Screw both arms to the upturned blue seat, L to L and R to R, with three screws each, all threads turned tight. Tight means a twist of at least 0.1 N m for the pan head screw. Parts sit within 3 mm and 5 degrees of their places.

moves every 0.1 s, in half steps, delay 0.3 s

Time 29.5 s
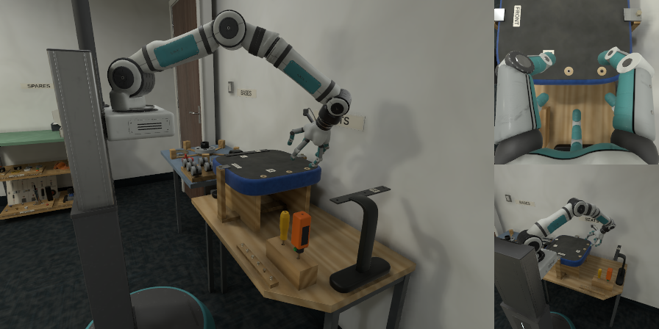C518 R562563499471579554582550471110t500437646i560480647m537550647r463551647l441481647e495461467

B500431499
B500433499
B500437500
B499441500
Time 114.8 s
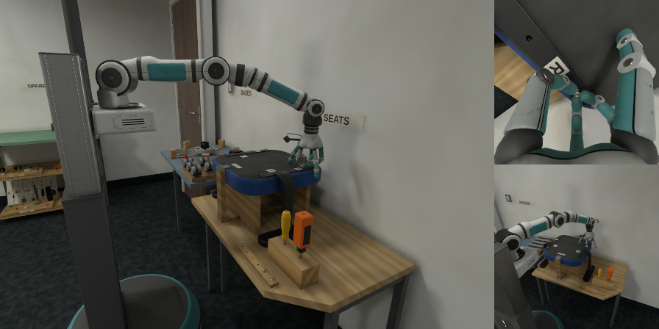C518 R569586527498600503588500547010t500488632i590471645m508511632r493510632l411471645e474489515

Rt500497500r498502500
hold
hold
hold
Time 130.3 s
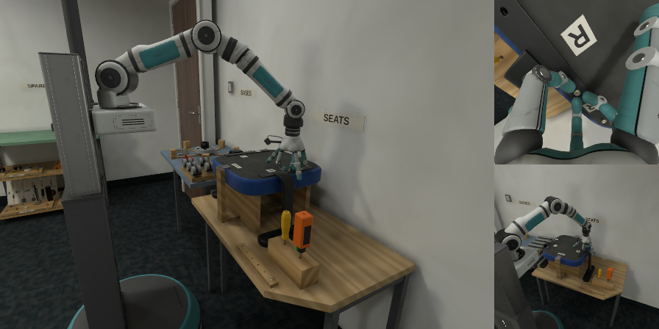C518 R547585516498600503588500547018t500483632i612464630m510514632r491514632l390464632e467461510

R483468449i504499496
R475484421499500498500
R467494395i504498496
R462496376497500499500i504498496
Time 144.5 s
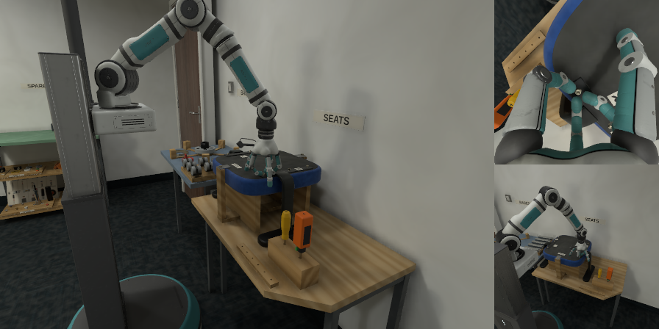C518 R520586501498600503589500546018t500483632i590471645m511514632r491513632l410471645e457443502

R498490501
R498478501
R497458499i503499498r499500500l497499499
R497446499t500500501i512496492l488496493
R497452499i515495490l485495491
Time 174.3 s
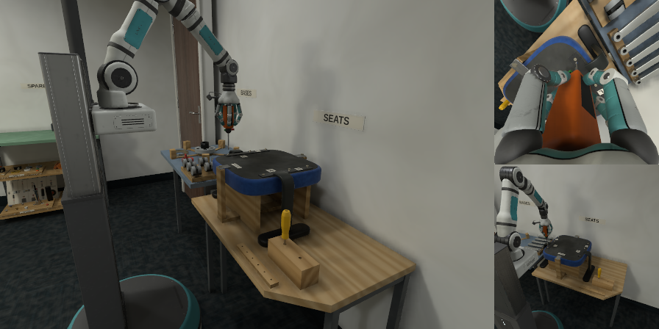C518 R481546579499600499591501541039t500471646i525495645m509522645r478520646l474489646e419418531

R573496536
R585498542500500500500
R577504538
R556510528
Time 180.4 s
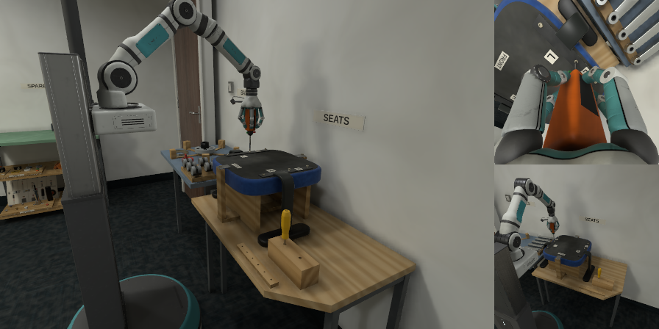C518 R508552593499600498594501535039t500471645i526492645m512521645r482523645l474492645e438435543

R496488498500486500500
R497484495500486500500
R497478495502492499500t501530482i465517471r521465472l541505472
R499472496502498499500
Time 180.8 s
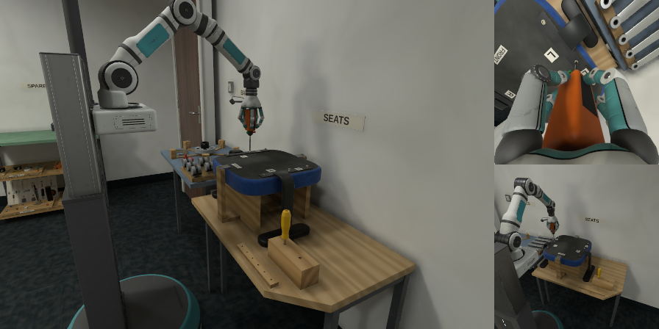C518 R508552593499600498589501545039t500471645i525495645m509522645r478521645l474490646e437434543

Ri463507473m485465472r531471472l539517471
hold
R501472497
hold
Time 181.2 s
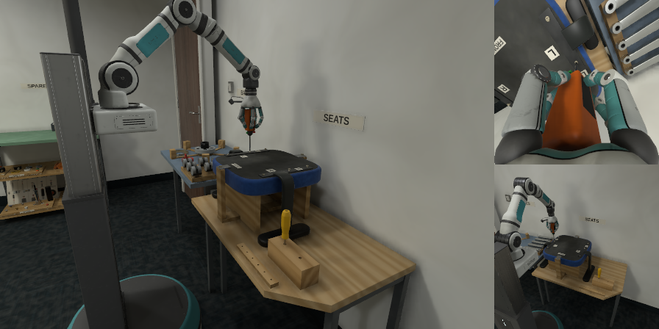C518 R507552593500600498585501552040t500471645i524497645m506523644r475519645l473488646e437434543

hold
Ri463509472m483466471l540514470
R501498497
R501498497
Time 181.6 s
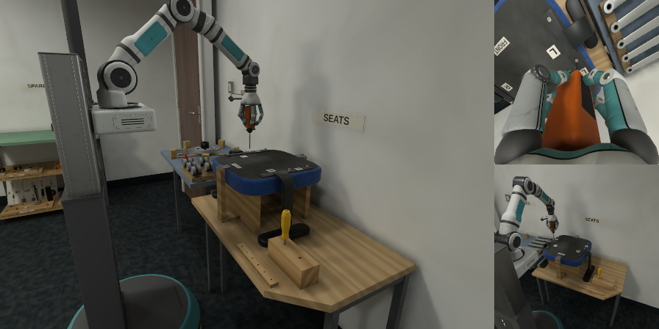C518 R507548592500600498586501551039t500471646i524495645m508522645r477520646l473489646e436433542

hold
R499498498
Ri464510472r529469471
hold
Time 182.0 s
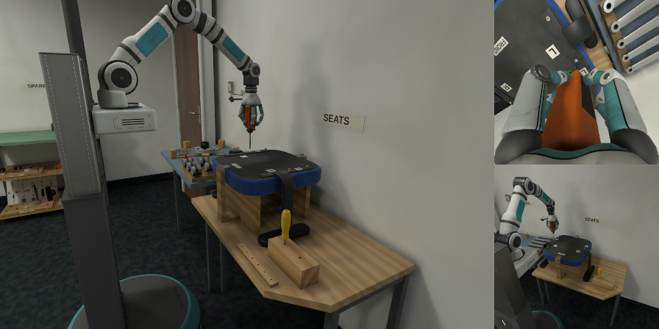C518 R508549593500600498586501551039t500471646i524495645m507522645r477520646l473489646e437433542

R501494497500502500500
R502490499500506500500
R504484499500512500500
R508478502500520500500
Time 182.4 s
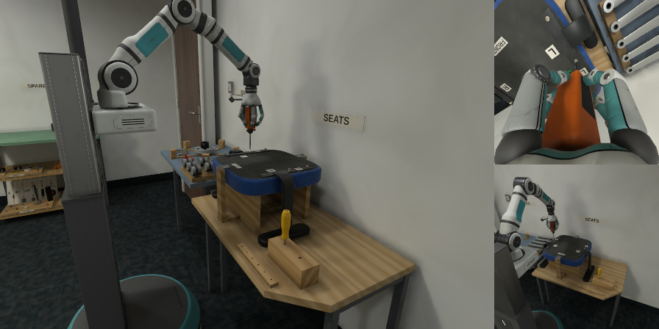C518 R508549593500600498586501551039t500471646i524496645m507522645r477520645l473489646e437433543

R514476503500524500500
R518478505500522500500i464511472m482466471r528469471l540513470
R530484514500514500500
R552490525500506500500
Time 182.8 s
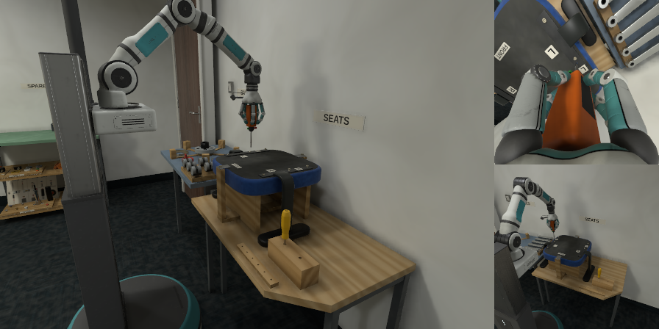C518 R509546594500600498591501541039t500471646i524496645m507522645r477520645l473489646e437433543

R565498534500502500500
R565506534
R552512528
R531516518
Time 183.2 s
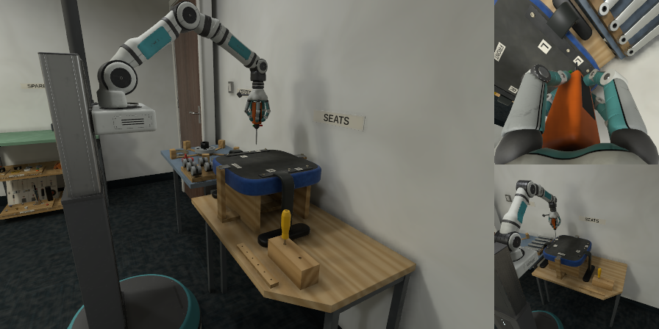C518 R518544598499600498595501532039t500471646i524496645m507522644r476519645l473489646e441438545

R514514507
hold
hold
hold
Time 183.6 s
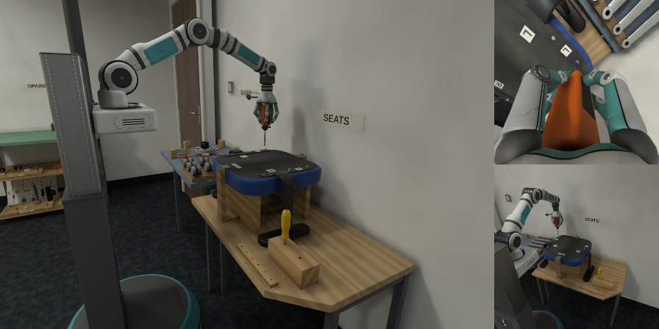C518 R528548604499600498595502532039t500471646i524496645m507522644r476519645l473489646e449452550

hold
R499496498
hold
R499500496
R499506496
R501508494
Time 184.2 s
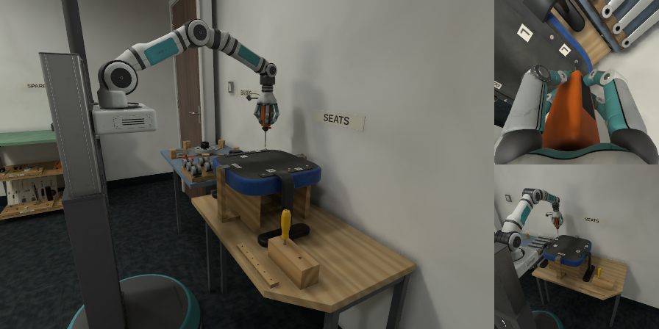C518 R528548604499600498595501532039t500471646i524496645m507522644r476519645l473489646e449452550

R501506494
R499504496
R499504496
R499504498
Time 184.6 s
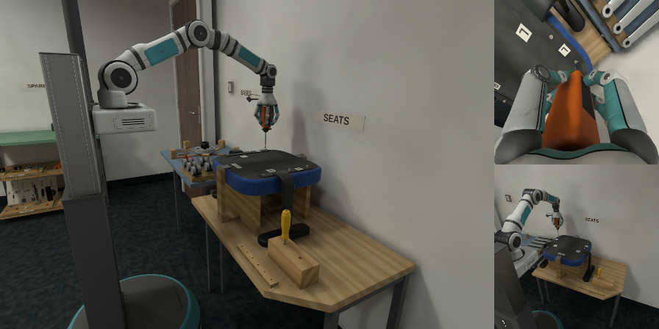C518 R529550604499600498595501532039t500471646i524496645m507522644r476519645l473489646e450453550

R499508498
R498512497
R498514497
R498516497
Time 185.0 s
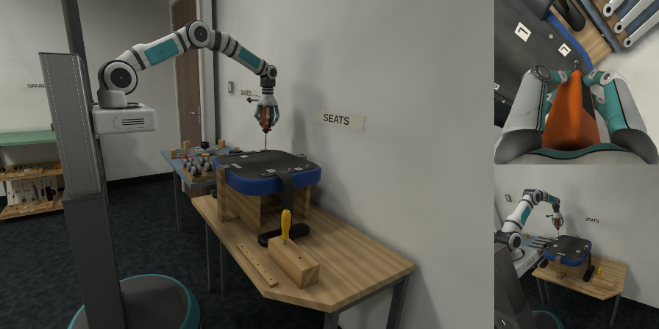C518 R529551604500600498595501532039t500471645i524496645m507522644r476519645l473489646e450454550

hold
R498516497
R498518497
hold
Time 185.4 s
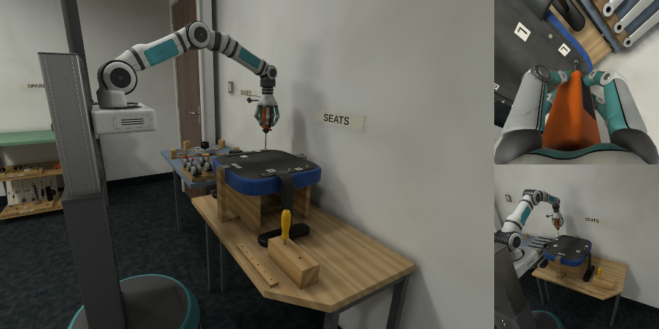C518 R529551604500600498595501532039t500471645i524496644m507523644r476519645l473489646e450454550

Ri464507473m484465472r531471472l539516471
hold
hold
hold
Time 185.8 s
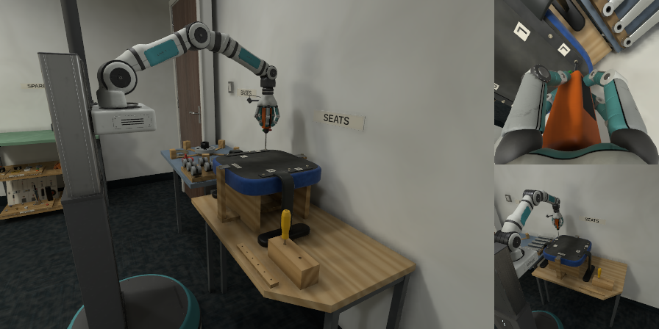C518 R529551604500600498595501532039t500472645i524496644m507523644r476520645l473489646e450455551

hold
Ri463509473m483466471r529470472l539514471
hold
hold
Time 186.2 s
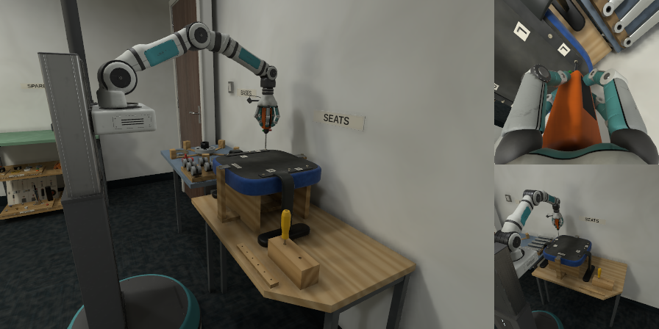C518 R529551604500600498595501532039t500471645i524496645m507522645r477520645l473490646e450455551

hold
R497514495
R497516495
Ri464510472r529469472l540513471
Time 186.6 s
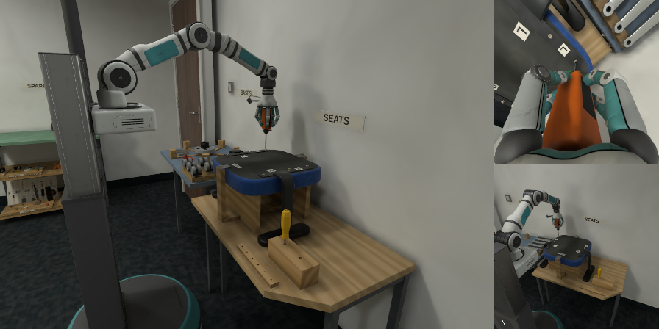C518 R529551604500600498595501532039t500471645i524496645m507522645r477520645l473489646e450455551

hold
hold
R498516497
hold
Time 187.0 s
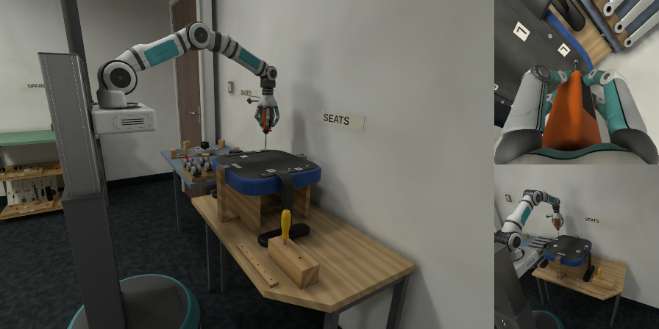C518 R529552604500600498595501532039t500471645i524496645m507522645r477520645l473489646e450455550

hold
hold
Ri464512472m481467471r526468472l540511471
R494516499i463515472m477468470r522466472l540507472
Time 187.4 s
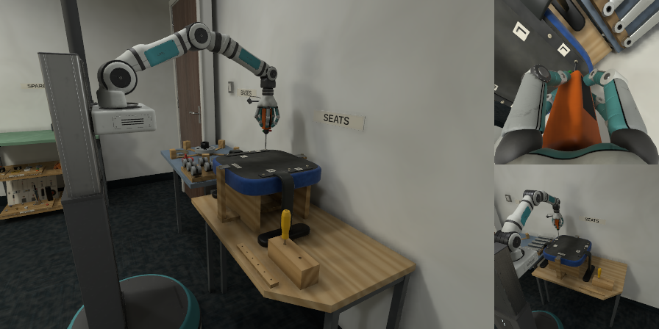C518 R529552604500600498595501532039t500471645i524496644m508522645r477520645l473490646e451455551

Rm474469469r519464472l539504473
Ri463517471
hold
Rt501530482i463518470m474470469r518464472l540503472
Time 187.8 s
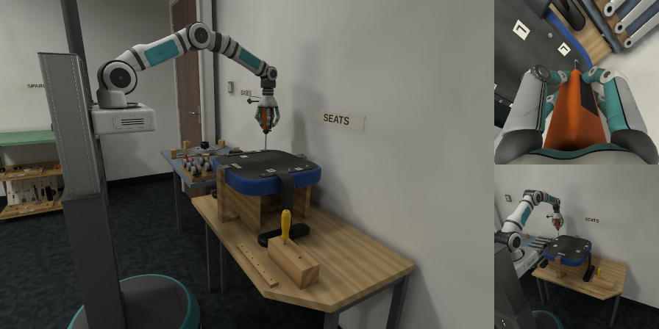C518 R529552604500600498594501534039t500471645i526492645m513521645r483523645l474493645e451455550

R496516498500506500500
Rt501530482i463519470m473470469r517463472l540502473
hold
Rt501530482i463520470r517463472l540501473
hold
Rt501530482m473471469r517463472
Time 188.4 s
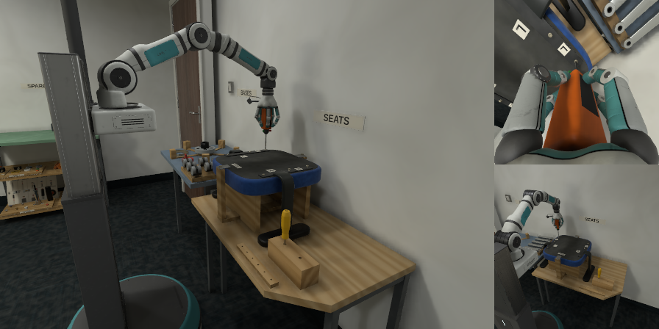C518 R529552604500600498594501535039t500471645i526493645m511521645r481522645l474492645e450455551

hold
R497510495t501530482i464520470r517463472l541501473
R497504495
R497500495500504500500
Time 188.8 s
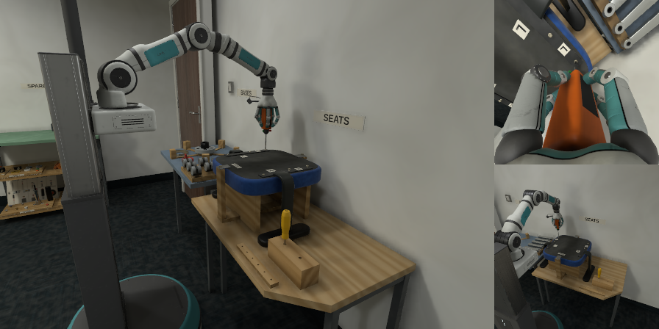C518 R529552604500600498594501535039t500471645i526494645m510522645r480521645l474491645e450455551

R497496495502498499500t501530482m475470470l541502472
R497494495502492499500t501530482
R497492495502488499500t501530482m476470471r519464472
R497490495502488499500t501530482
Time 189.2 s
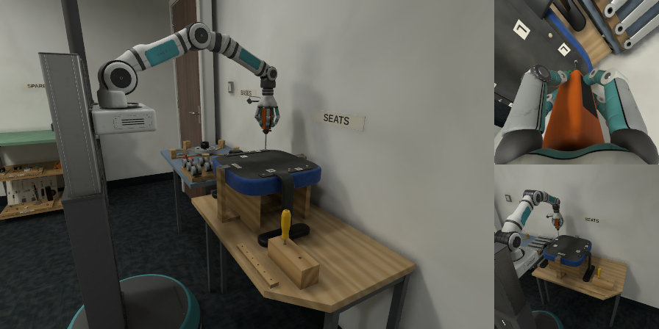C518 R529552604499600497593502536039t500471645i526496645m509522644r478521645l474490646e450455551

R497488495502488499500t501530482i466516472r522465472l542505471
R499482496502490499500t501530483m481469473r524466472l542506471
R499474496502496499500t501530482i467514473l542508470
Rt501529482i468512474m484468474r527468472l542509470
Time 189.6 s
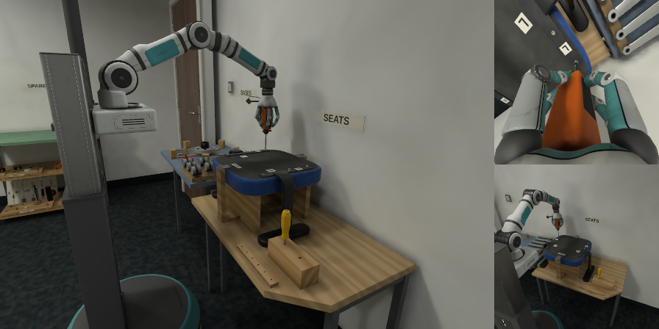C518 R529552604500600497588502548040t500472645i524499644m504523644r474518645l473487646e450454550

R501474497i465504474m489464473r535473472l539519470
hold
hold
R499498496498506501500
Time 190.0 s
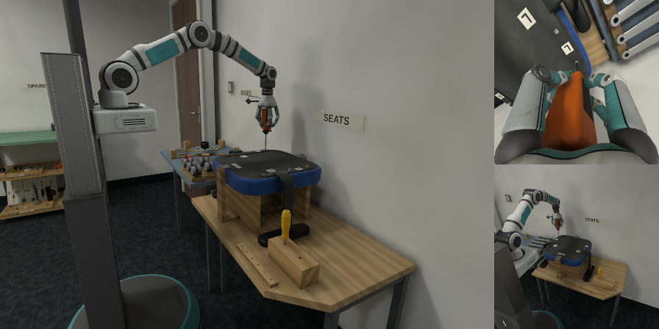C518 R528552604499600497585502552041t500472645i523500644m502524643r472517645l473486646e449453550

R502494496498512501500i464508473m486465472r531470471l540515470
R505484492498520501500
R506476487497524499500
R507476478497522499500
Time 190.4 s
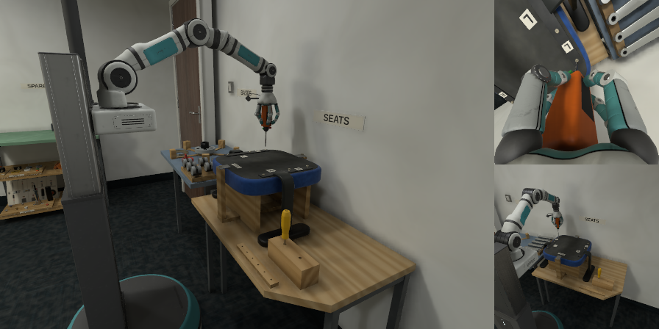C518 R529548604500600498587501549040t500472645i524497644m505523644r475519646l473489646e449452550

R513482468498516501500i465509473m485466472r530470471l540514470
R529488443500510500500
R544494417
R554496393500500500500
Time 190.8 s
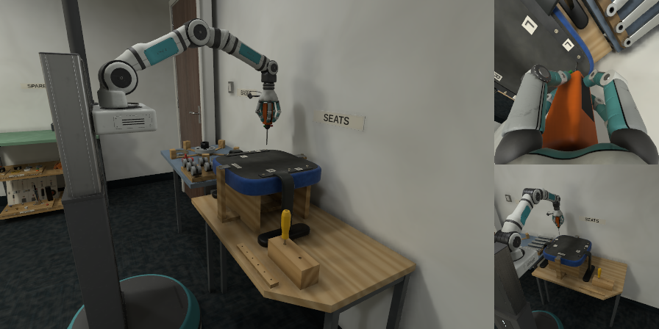C518 R531544601500600496594502534040t500472645i524497644m505523644r475519646l473488646e450452548

R559496382i465509473m485466472r530469471l541513470
R563496377
R563498377
R563498377
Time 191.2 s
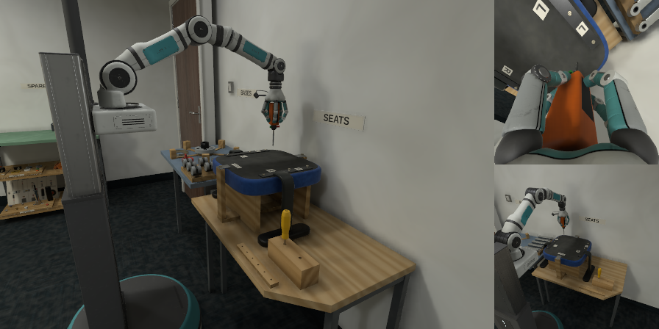C518 R539544586499600496595502532040t500472645i524498644m504523644r475519646l473488646e453451542

R562496379
R560496380
R559496382i466510473m485466472r529469471l541513470
R549502399
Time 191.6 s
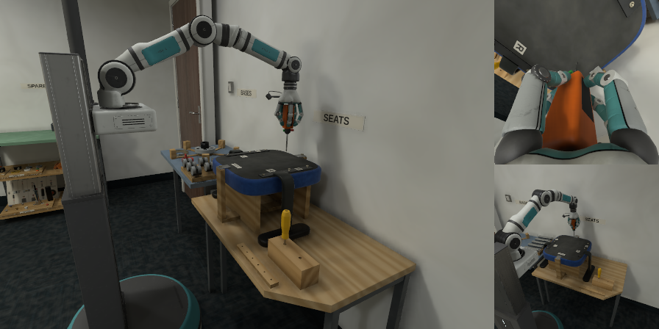C518 R553544560499600496595502532040t500472645i523498644m504523644r474518646l473488646e460454531

R535510422
R520516451
R509518473
R501510490
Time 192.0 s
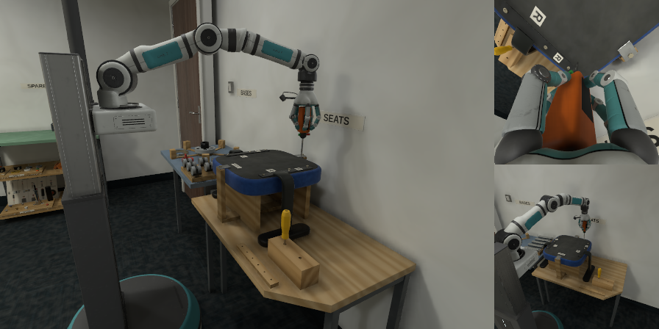C518 R566545533499600496595502532040t500472645i523499644m503523643r473518645l473487646e468465519

hold
hold
hold
hold
